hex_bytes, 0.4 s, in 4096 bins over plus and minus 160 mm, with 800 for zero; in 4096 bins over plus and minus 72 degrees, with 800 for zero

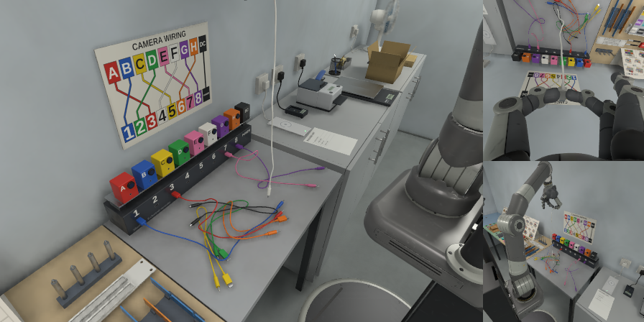R 35 51 671, -36 92 14, -51 -7 -86, 9, tips 0 -18 159, 30 95 177, 0 14 161, -30 95 176. Base. Camera 1558, 0 60 80, 100 -1 0

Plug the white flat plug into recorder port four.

800800800800800800FFF800800800800800800800800800800800800800800800
